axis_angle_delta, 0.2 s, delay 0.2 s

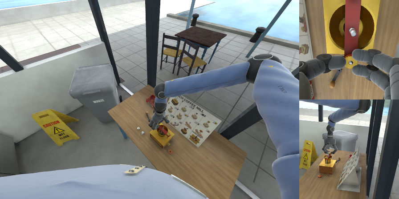R 522 71 165, 0 1 -100, -86 51 1, 10, tips 0 -17 157, 15 14 159, -15 16 159. Camera 132 18 946, 61 19 -77, 29 -96 0

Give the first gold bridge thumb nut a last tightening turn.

position: -0.1 0.0 0.0; rotation: 0.00 0.01 -1.00 46.6; gripper: 0.0; thumb: 0.0 0.8 -0.5; index: 0.0 -0.6 -0.4; middle: 0.0 -1.0 -0.5
